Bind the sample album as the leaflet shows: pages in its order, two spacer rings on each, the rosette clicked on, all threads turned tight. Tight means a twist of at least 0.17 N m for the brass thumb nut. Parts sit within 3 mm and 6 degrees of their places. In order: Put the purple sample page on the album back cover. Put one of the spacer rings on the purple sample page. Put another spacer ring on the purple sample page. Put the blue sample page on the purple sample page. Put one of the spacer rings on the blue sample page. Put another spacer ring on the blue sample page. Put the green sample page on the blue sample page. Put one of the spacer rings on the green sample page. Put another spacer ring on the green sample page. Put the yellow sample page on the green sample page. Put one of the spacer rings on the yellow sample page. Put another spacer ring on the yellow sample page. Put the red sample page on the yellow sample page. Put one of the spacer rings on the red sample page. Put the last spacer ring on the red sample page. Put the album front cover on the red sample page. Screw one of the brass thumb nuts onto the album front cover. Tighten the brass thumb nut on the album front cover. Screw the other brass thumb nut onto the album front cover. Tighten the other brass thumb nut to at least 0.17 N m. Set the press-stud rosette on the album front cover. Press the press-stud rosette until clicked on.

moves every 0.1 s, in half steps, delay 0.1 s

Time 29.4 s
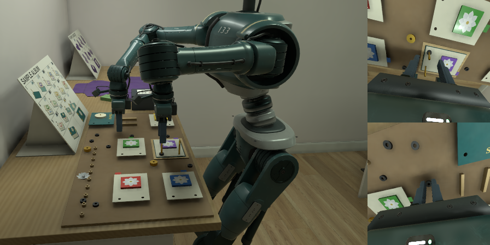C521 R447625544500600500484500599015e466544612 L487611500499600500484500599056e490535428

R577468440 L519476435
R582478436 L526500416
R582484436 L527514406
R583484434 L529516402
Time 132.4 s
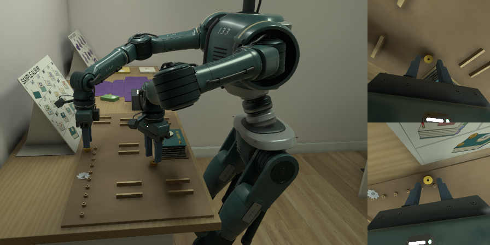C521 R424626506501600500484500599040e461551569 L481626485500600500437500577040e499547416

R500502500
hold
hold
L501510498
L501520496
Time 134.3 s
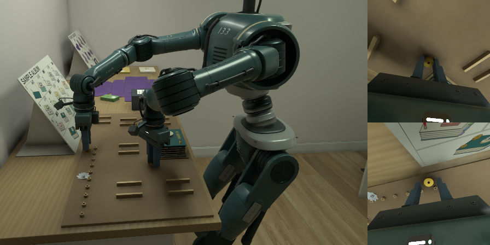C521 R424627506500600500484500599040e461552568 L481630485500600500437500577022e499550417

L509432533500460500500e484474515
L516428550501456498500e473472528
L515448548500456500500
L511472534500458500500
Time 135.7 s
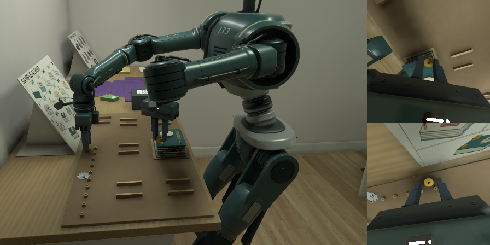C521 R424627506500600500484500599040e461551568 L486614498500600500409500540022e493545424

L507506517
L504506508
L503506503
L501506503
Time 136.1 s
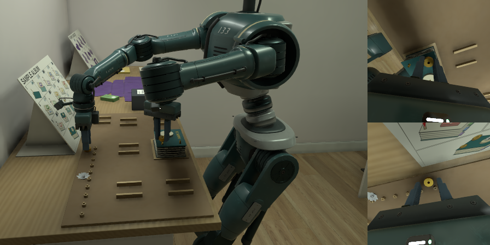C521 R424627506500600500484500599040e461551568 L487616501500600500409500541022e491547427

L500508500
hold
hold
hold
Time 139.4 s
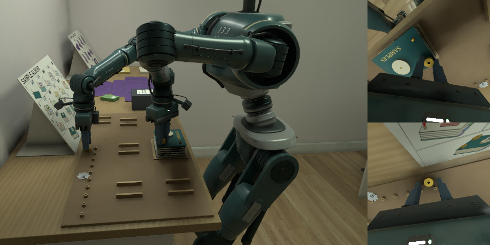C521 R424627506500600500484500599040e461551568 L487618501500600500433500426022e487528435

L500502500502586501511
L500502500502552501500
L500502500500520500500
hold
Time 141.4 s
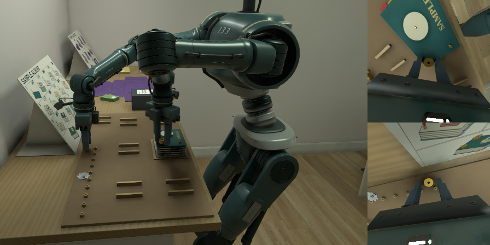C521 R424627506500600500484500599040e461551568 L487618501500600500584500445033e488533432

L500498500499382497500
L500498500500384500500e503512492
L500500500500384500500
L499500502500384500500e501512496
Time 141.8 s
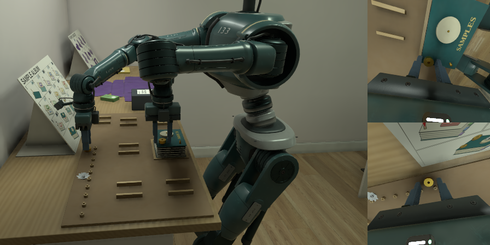C521 R424627506500600500484500599040e461551568 L487618501500600500596500528033e489537431

L500500500501384498500
L500500500501384498500
L500500500500382500500e503514492
L500500500498382499500
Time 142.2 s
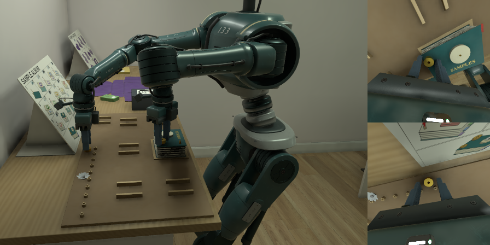C521 R424627506500600500484500599040e462551568 L487617501500600500543500590033e489540430

L500498500501384498500
L500498500501384498500
L500500500500384500500e504514495
L500500500500386500500
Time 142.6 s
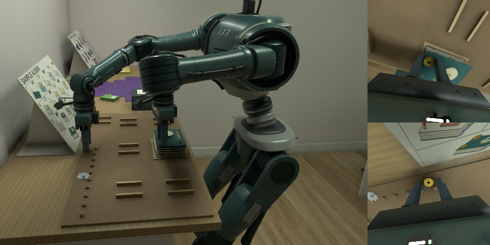C521 R424627506500600500484500599040e461552568 L487617501500600500450500587033e490545428

L500500500500398500500
L500502500500414500482
L500500500500448500500e500502500
hold
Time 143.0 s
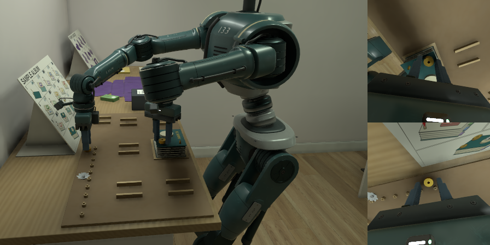C521 R424627506500600500484500599040e462551568 L487617501500600500408500540030e491548428

hold
L500500500500500500500
hold
L500500500500500500490
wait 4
L500500500500534500500
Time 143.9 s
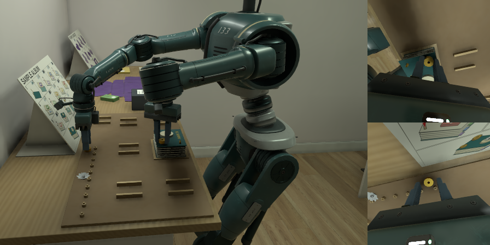C521 R424627506500600500484500599040e461551568 L487617501500600500405500532023e491547428

L500500500500572500500
L500500500500598500500
L500500500500608500500
L500500500499614502500e494476504
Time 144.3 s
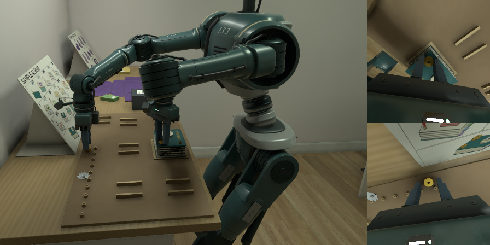C521 R424627506500600500484500599040e461551568 L487617501500600500435500576023e491546428

L500500500499618502500
L500500500500618500500
L502500501500616500500e496480505
L502500501500616500500
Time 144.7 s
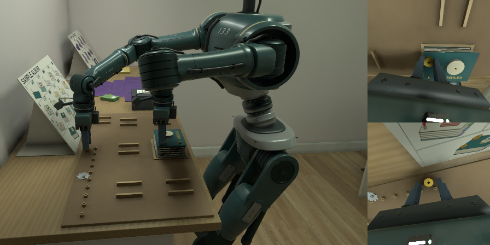C521 R424627506500600500484500599040e461552568 L487617501500600500514500599022e490542429

L500500500500618500500
L500500500500618500500
L500500500501618503500e497480508
L500500500502616501500
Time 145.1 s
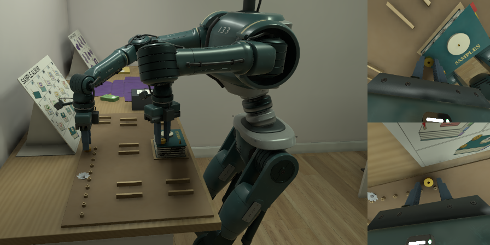C521 R424627506500600500484500599040e462551568 L487617501500600500584500554022e489538430

L500500500500616500500
L500500500499616502500
L500500500499618502500e497482503
L500500500499618502500
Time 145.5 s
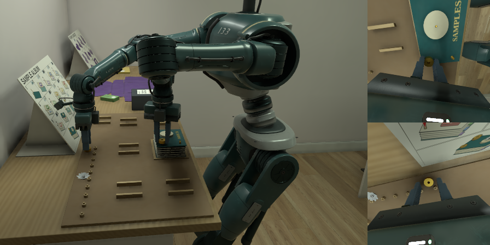C521 R424627506500600500484500599040e461552568 L487618501500600500596500472022e488535432

L500500500499618502500
L500500500502616501500
L500500500502616501500e500484506
L500500500501618503500
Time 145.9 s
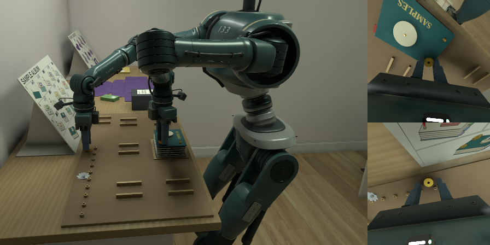C521 R424627506500600500484500599040e462551568 L487618501501600500542500409022e488532433

L500500500501618503500
L500500500502618501500
L500500500502618501500e499484508
L500500500501616503500
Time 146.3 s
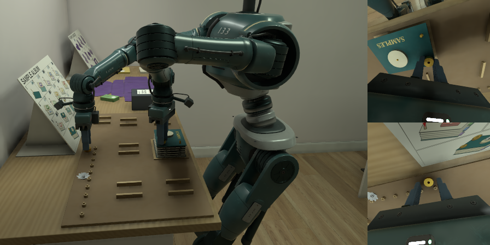C521 R424627506500600500484500599040e461551568 L487618501500600500459500409022e488529434

L500500500502614501500
L500500500500604500500
L500500500500588500511
L500500500500552500500
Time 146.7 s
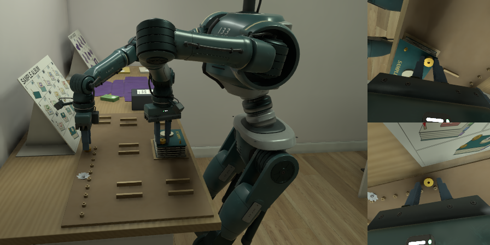C521 R424627506500600500484500599040e461552568 L487618501500600500404500472022e487527435

hold
hold
L500500500500500500500
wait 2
L500500500500466500500e499496502
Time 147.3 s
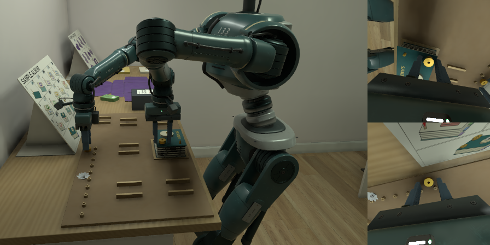C521 R424627506500600500484500599040e461552568 L487618501500600500402500480033e487527436

L500500500500428500500
L500500500500402500500
L500500500500392500500
L500500500500386500500e501508492
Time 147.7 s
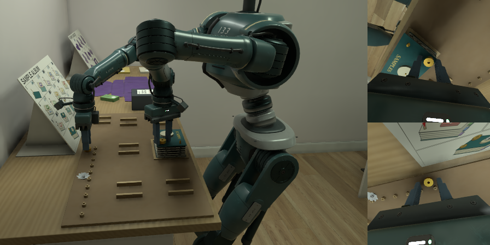C521 R424627506500600500484500599040e461551568 L487618501500600500426500432033e487527435

L500500500501382498500
L500500500501382498500
L500500500500382500500e501510496
L500500500500384500500
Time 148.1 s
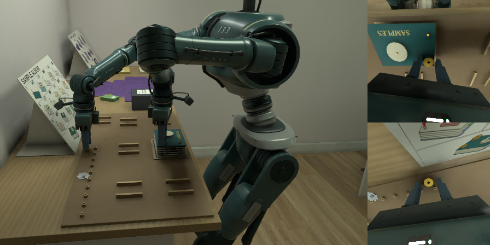C521 R424627506500600500484500599040e462551568 L487618501500600500503500400033e488530433

L500500500500384500500
L500500500499384497500e501514498
L500500500499382497500
L500500500500384500500
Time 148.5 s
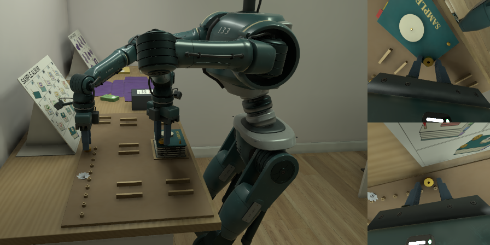C521 R424627506500600500484500599040e461552568 L487618501500600500584500445033e488533432

L500500500500384500500e502512494
L500500500501384498500
L500500500501384498500
L500500500498382499500e501516498
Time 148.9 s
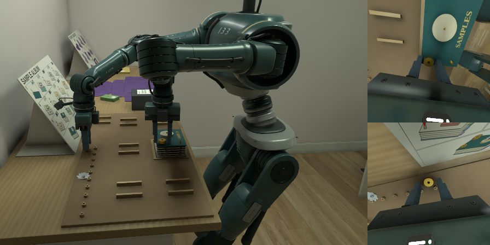C521 R424627506500600500484500599040e461551568 L487618501500600500596500526033e489537431

L500500500498382499500
L499500502500384500500e501510498
L500500500500384500500
L500500500501384498500
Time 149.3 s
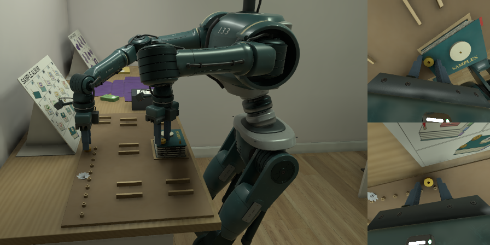C521 R424627506500600500484500599040e461551568 L487618501500600500552500585033e489539430

L500500500501384498500
L501500498500382500500e505516493
L500500500500382500500
L500500500500384500500
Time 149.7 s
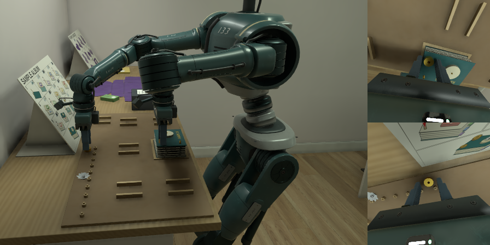C521 R424627506500600500484500599040e461551568 L487617501500600500470500595033e490543429

L500500500501386498500e505520498
L500500500501396498500
L500500500500414500482
L500502500500450500500
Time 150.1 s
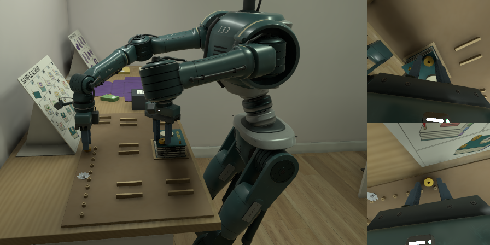C521 R424627506500600500484500599040e462551568 L487617501500600500411500546033e491547428

L500500500500480500500
hold
hold
hold
L500500500500536500490e496488505
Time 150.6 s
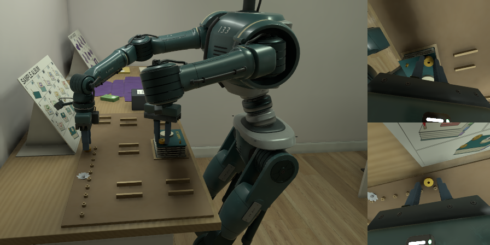C521 R424627506500600500484500599040e462551568 L487617501500600500405500532023e491548428

L500500500500572500500
L500500500500596500500
L500500500499610502500e494478504
L500500500499616502500
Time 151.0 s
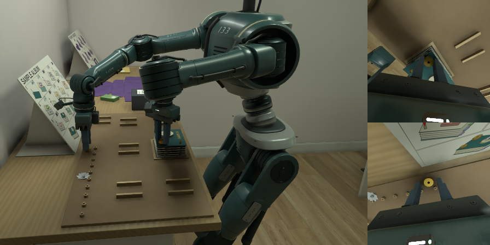C521 R424627506500600500484500599040e461551568 L487617501500600500435500576023e490544428

L500500500499616502500
L500500500502616501500e497478503
L500500500500618500500
L500500500500618500500
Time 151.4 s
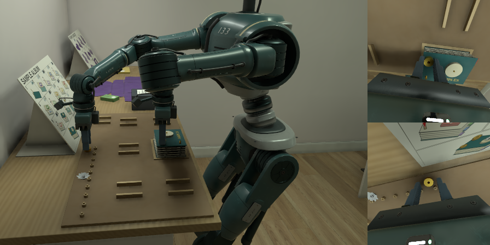C521 R424627506500600500484500599040e461552568 L487618501500600500504500600023e489541429

L500500500500616500500e496486505
L500500500501616503500
L500500500501618503500e497480508
L502500501500618500500
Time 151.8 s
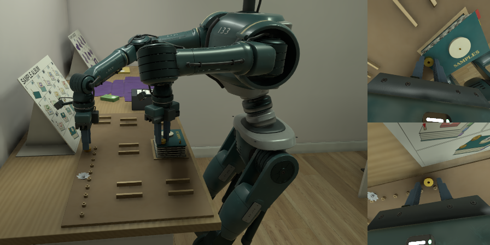C521 R424627506500600500484500599040e461551568 L487618501500600500578500563023e489538430

L500500500500616500500
L500500500500616500500
L500500500499618502500e497484509
L500500500499618502500
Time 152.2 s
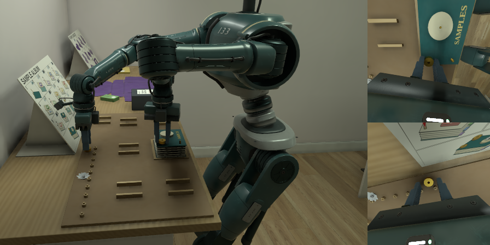C521 R424627506500600500484500599040e461552568 L487618501500600500599500483023e488535431

L500500500499618502500e497482509
L500500500502616501500
L500500500502616501500
L500500500501616503500e499486508
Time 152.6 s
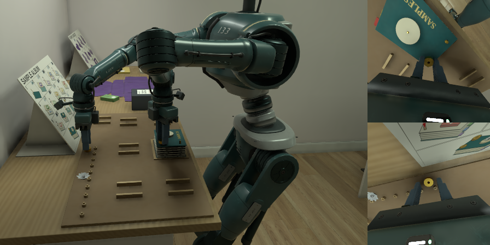C521 R424627506500600500484500599040e461551568 L487618501500600500552500414022e488531433

L500500500501618503500
L500500500501618503500
L500500500502616501500
L500500500500616500500e498486506
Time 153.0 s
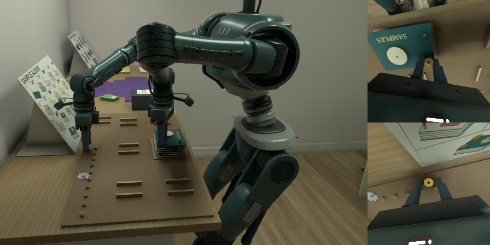C521 R424627506500600500484500599040e461552568 L487618501500600500459500409022e488529434

L500500500500614500500
L500500500502604501500
L500500500502586501511e501490504
L500500500500552500500
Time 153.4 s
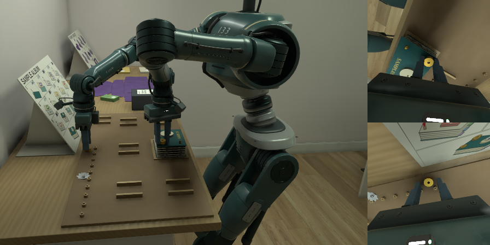C521 R424627506500600500484500599040e462551568 L487618501500600500410500457022e487527435

L500500500500520500500
L500500500
hold
hold
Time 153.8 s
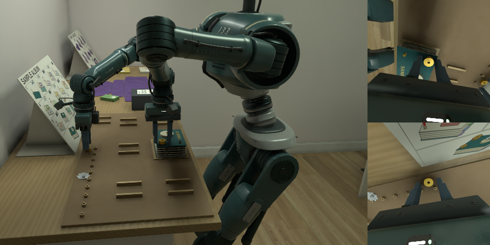C521 R424627506500600500484500599040e461551568 L487618501500600500402500480033e487526436

L500500500500464500500
L500500500500428500500
L500500500500404500500
L500500500500392500500e501508498
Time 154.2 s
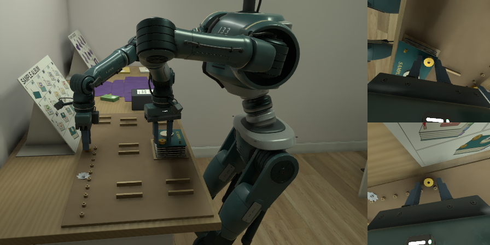C521 R424627506500600500484500599040e461551568 L487618501500600500410500456033e487527435

L500500500501384498500
L500500500501384498500
L500500500498384499500
L500502500498382499500e499508497
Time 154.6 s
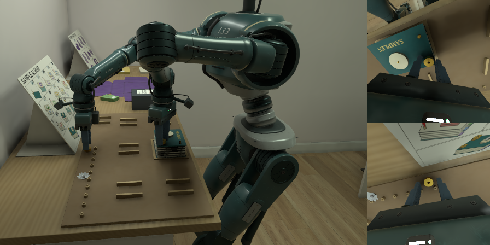C521 R424627506500600500484500599040e461551568 L487618501500600500471501404033e488529434

L499500502500382500500
L500500500500384500500
L500500500501384498500e502510494
L500500500501384498500
